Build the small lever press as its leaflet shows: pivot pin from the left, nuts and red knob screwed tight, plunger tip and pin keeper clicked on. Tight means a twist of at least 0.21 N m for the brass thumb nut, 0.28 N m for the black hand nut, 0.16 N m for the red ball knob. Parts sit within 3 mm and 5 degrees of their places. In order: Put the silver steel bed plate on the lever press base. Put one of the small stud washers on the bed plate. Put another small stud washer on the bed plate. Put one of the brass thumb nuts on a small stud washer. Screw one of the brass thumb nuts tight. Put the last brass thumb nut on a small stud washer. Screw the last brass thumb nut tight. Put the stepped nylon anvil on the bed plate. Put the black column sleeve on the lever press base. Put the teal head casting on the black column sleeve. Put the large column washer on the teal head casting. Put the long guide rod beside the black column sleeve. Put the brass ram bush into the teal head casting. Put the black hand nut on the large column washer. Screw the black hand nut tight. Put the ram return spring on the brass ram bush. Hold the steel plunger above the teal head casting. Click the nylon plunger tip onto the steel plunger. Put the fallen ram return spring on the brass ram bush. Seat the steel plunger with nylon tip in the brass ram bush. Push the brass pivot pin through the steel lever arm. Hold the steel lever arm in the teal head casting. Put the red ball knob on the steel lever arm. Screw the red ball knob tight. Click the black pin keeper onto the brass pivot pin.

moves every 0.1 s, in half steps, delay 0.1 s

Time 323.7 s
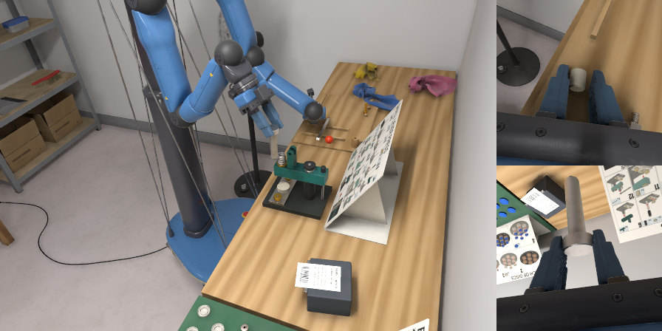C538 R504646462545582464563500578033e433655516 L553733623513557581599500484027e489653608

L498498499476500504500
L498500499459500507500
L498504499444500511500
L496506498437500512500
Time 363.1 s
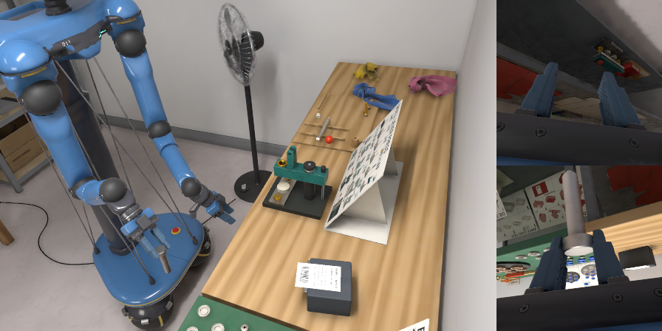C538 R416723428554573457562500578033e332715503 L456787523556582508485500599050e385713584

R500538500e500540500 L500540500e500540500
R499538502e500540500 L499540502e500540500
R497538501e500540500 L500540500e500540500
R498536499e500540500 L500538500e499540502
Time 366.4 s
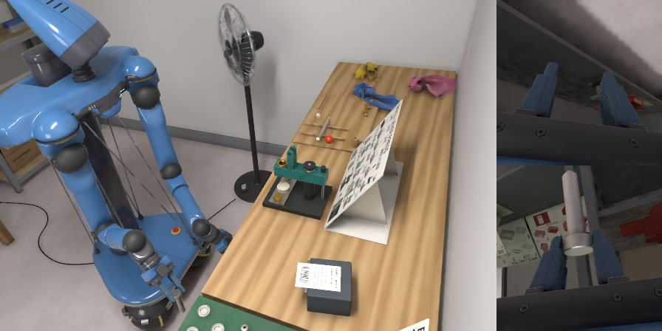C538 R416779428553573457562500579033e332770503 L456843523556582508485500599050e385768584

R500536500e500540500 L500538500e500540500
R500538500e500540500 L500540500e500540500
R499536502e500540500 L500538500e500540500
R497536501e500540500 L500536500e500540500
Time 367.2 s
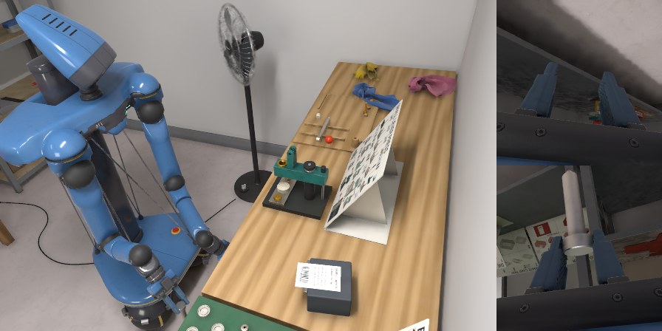C538 R416797428553573457562500578033e332787503 L456861524556582508485500599050e385786584

R500538500e500540500 L498540499e500540500
R500536500e501540498 L500536500e499540502
R500536500e500540500 L500538500e499540502
R499536502e500540500 L500540500e500540500
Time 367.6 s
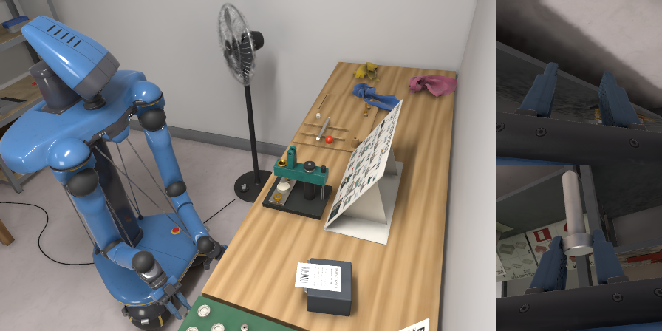C538 R416805428553573457562500579033e332796503 L456870524556582508485500599050e385795584

R499538502e500540500 L500540500e500540500
R500538500e500540500 L500540500e499540502
R500538500e500540500 L500538500e499540502
R500540500e500540500 L500540500e500540500
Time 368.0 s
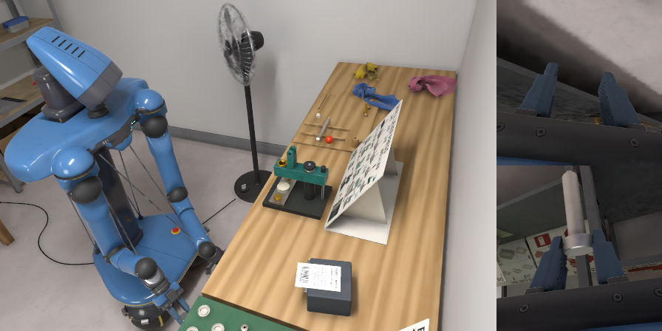C538 R416814428554573457562500579033e332805503 L456879523556582508486500599050e385804584

R500538500e500540500 L500540500e500540500
R499536502e500540500 L500538500e499540502
R499536502e500540500 L500538500e499540502
R500536500e500540500 L499538502e499540502
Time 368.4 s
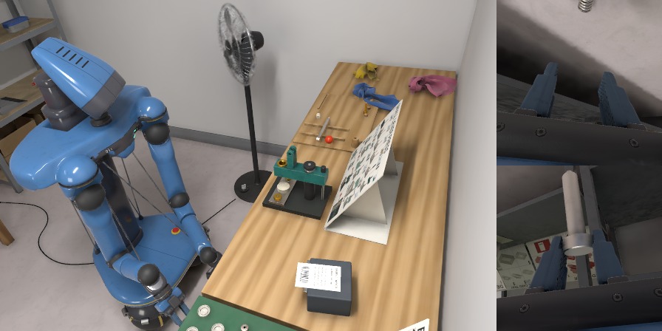C538 R416823428554573457562500578033e332814503 L456888523556582508485500599050e385813584

R500538500e500540500 L500540500e500540500
R498536499e501540498 L500538500e500540500
R497530501e504540497 L500530500e498540504
R500520500e504534495 L500522500e498536504
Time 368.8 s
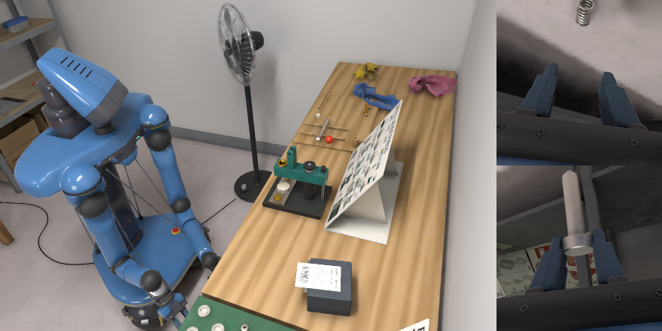C538 R415832428553573457562500578033e332823503 L456896524556582508485500599050e385822584

R500512500e504522497 L500516500e499522502
R500506500
hold
hold
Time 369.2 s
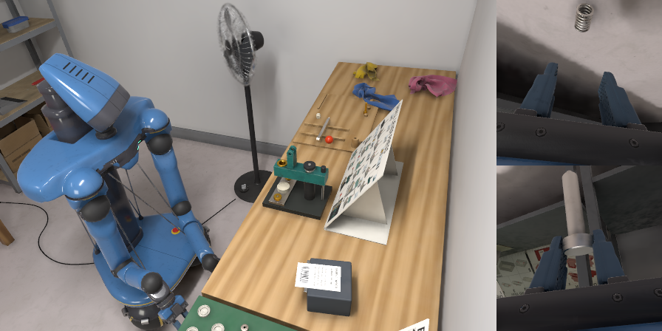C538 R416835428554573457562500578033e333828502 L456899524556582508485500599050e385827585

hold
R499498502 L502506501498500504500
L506514501497500510500
L513524502498500521500
L517532502497500530500
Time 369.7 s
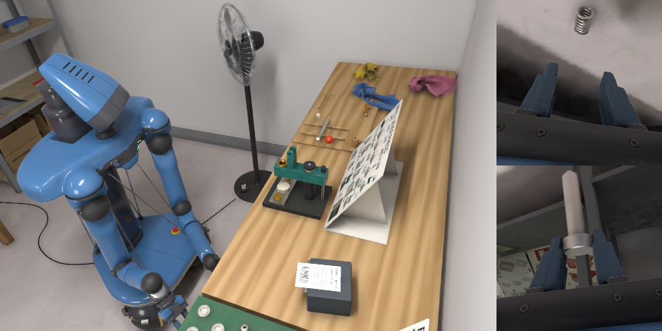C538 R415835428554573457562500578033e332828502 L456900524554584508485500599050e386827584

L519534502496500531500
L516532503496500531500
L513524502495500524500
L508514502497500514500
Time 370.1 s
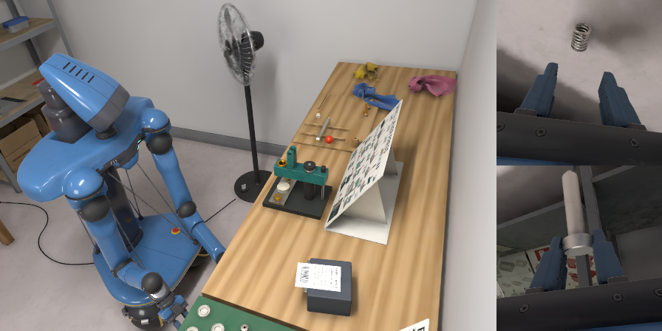C538 R415835428553573457562500579033e332828502 L460908524533594505485500599050e393824579

R500498500 L504506500499500506500
hold
hold
hold
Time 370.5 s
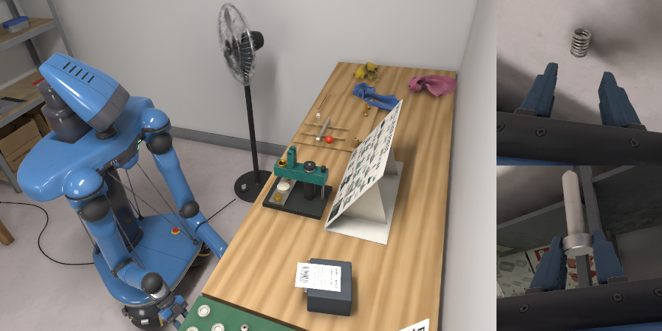C538 R416835428553573457562500578033e332828502 L462910524526596504485500599050e397823577

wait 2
R500508500e500512500 L500510500e500512500
R500526500e500528500 L500526500e500528500
R499538502e500540500 L500538500e500540500
R499538502e500542500 L500540500e500542500
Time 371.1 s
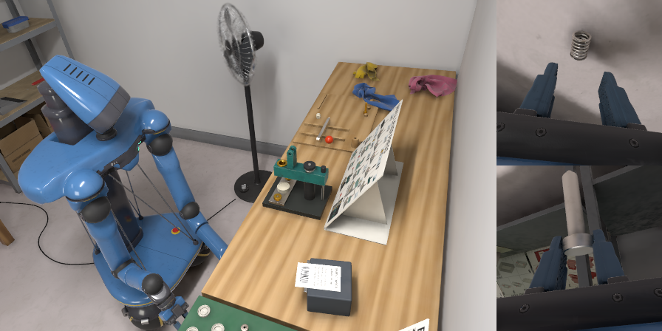C538 R416838428554573457562500578033e332831502 L462913524526596504485500599050e397826577

R500530500e501536498 L500532500e499536502
R500516500e501520498 L500518500e499522502
L500504500
hold
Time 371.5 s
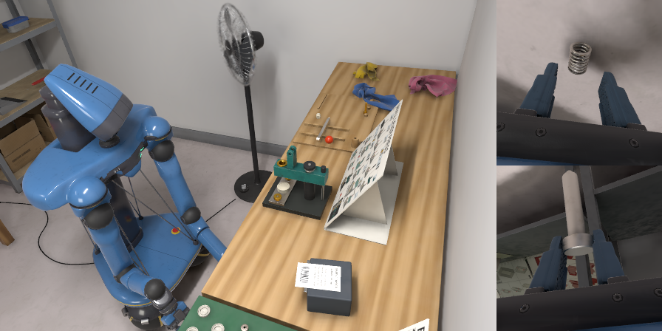C538 R416845428553573457562500579033e332839502 L462920524526596504485500599050e396834578

hold
hold
L500510500499498502496
L500522500499496502500
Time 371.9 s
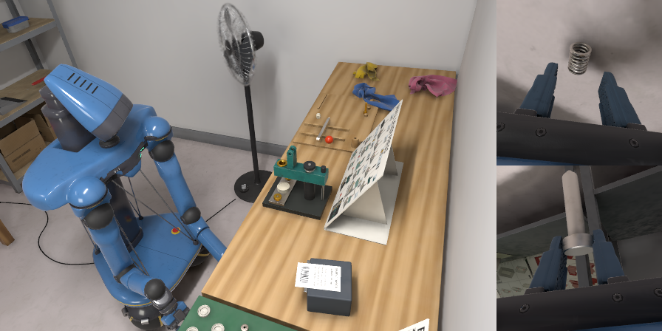C538 R416845428554573457562500578033e332838502 L462920524526596504485500599050e396833578

L501532498500494500500
L501536498
L503536499500498500500
L504532502
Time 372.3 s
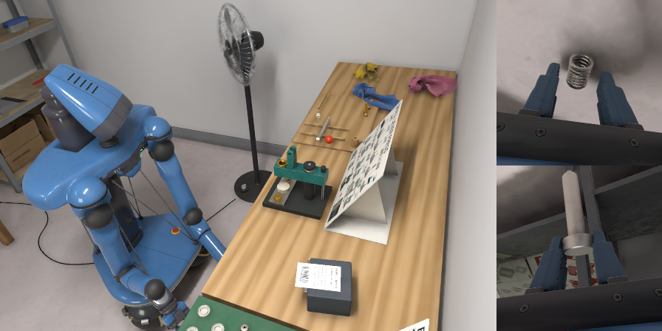C538 R416845428553573457562500578033e332839502 L462927524526597505482500598046e400832574

L504522500
L503514499
hold
hold
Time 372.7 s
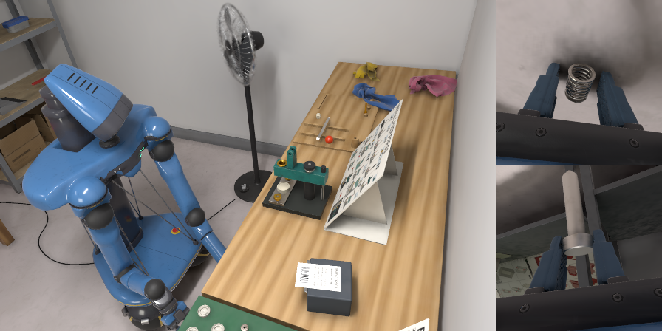C538 R416845428553573457562500578033e332839502 L463932524526597505482500598046e403829570

hold
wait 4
L500500500499500502460
L500500500500500500460
L502498501500500500460
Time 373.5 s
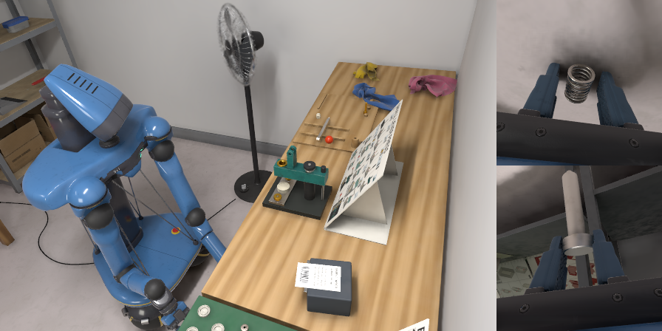C538 R416845428554573457562500578033e332839502 L463932524525597504482500598046e404829570

L500498500
L500500500500500500469
L500500500
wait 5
R500496500 L500498500
R500490500e500492500 L500492500e501492498
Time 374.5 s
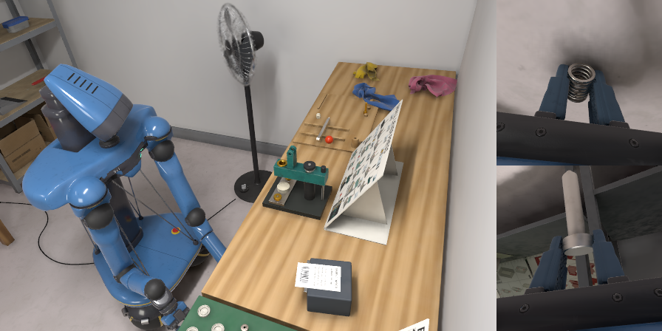C538 R416845428554573457562500578033e332839502 L463932524525597505482500598027e404829570

R500482500e500484500 L500486500e501484498
R500476500e500478500 L501478498e501476498
R499470502e500472500 L500470500e501470498
R499462502e499464502 L500464500e501464498
